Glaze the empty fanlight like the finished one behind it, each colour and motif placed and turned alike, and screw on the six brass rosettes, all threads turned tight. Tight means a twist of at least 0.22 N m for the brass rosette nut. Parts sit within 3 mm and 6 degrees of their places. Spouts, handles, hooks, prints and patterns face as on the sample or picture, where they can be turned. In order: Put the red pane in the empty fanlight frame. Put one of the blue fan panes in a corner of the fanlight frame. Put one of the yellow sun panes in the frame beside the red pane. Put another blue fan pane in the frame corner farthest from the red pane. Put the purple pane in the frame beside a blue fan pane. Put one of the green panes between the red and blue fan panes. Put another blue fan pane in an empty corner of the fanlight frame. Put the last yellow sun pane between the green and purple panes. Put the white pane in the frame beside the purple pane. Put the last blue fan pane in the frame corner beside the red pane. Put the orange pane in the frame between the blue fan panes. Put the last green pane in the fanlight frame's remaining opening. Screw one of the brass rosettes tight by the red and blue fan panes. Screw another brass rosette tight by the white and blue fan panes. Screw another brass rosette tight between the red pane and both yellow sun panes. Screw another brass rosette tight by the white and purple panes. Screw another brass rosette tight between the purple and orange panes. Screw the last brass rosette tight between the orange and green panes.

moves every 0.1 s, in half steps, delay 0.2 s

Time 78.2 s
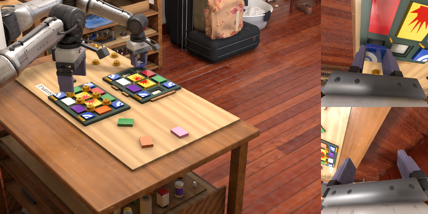C529 R438660571500600500481500402094e387636512 L474735765500600500423500436039e398665782

hold
L498512501
L498522501
L500526500
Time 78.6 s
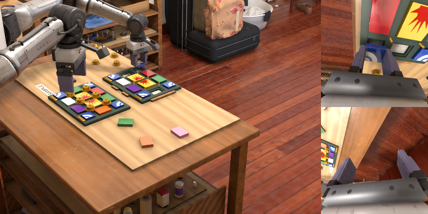C529 R438660571500600500481500402094e387636512 L474735765500600500423500436039e398665782

L500520500
L500514500
L500510500502500499510
L500508500502500499507
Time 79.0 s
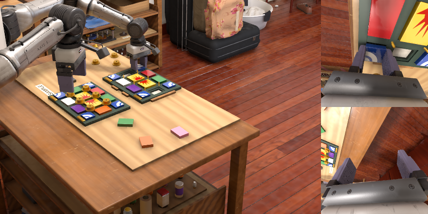C529 R438660571500600500481500402094e387636512 L474740765500600500423500436039e399666781

L500504500500500500500
hold
hold
hold
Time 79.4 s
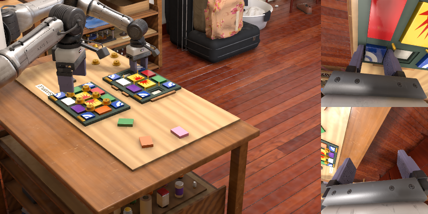C529 R438660571500600500481500402094e387636512 L474740765500600500423500436049e399666781

hold
hold
L500482500
L500462496500500500526
L503446467500494500500
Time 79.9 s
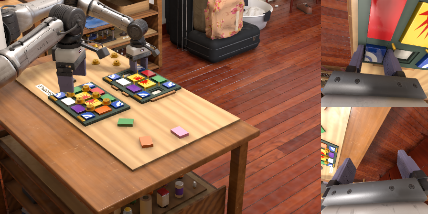C529 R438660571500600500481500402094e387636512 L474739765500600500423500436046e399666781

L506444435500486500500
L507462400500478500500
L510486382500474500500e544484472
L509500373500472500500
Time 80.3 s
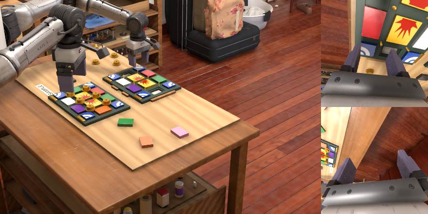C529 R438660571500600500481500402094e387636512 L475729753500600500429500430067e400664780

L509500373500472500500
L509500373498472501500
L509502373498472501500
L509500373499472498500e569488437
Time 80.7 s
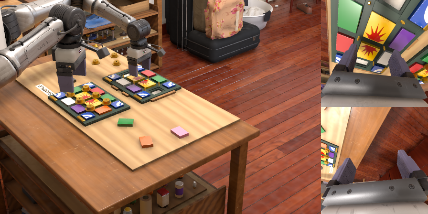C529 R438660571500600500481500402094e387636512 L477729726500600501444500417072e413662772

L510500375500472500500
L510500375500472500500
L509500373498472501500
L507500374499472498500e561498413
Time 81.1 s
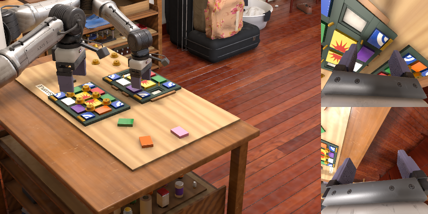C529 R438660571500600500481500402094e387636512 L479729700500600501462501407072e427660758

L509500373499472498500e556496409
L509500373500472500500e552496403
L510500375498472501500e547502399
L510500375500472500500e540504396
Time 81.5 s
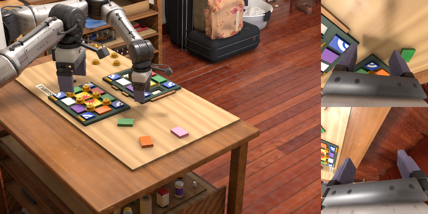C529 R438660571500600500481500402094e387636512 L481729673500600500482500402072e439660739

L509500373499472498500e533504393
L509500373499474498500e527508390
L508498376500474500500e521510384
L508500379500474500500e511510388
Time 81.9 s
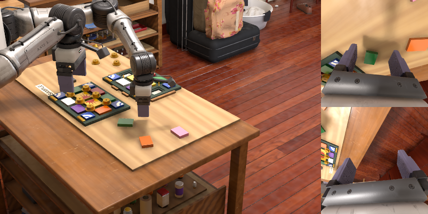C529 R438660571500600500481500402094e387636512 L484729644500600500504500400072e447661717

L507506389500476500500e505510390
L506516420499482498500e500514422
L504522455499490498500
L503518486
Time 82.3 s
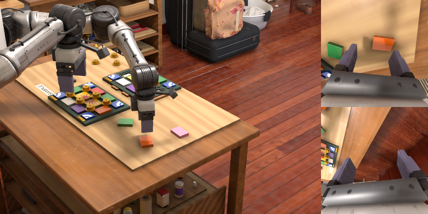C529 R438660571500600500481500402094e387636512 L485730624500600500519500402072e449663695

hold
L501500502
L500500500500500500500
L500504500
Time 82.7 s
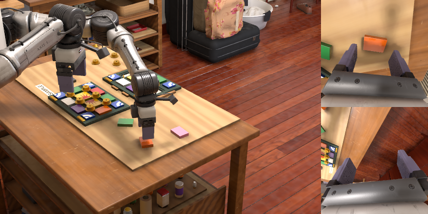C529 R438660571500600500481500402094e387636512 L486733622500600500520500402072e449665692

L500516500500498500500
L500532500
L498540501500498500500
L497540499500498500475
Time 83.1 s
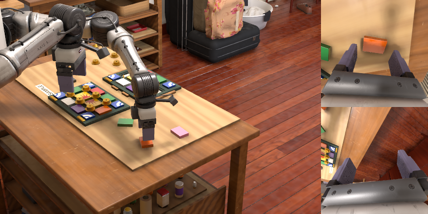C529 R438660571500600500481500402094e387636512 L486736622500600500521500402072e449667692

L500530500
L500520500
hold
L500502500
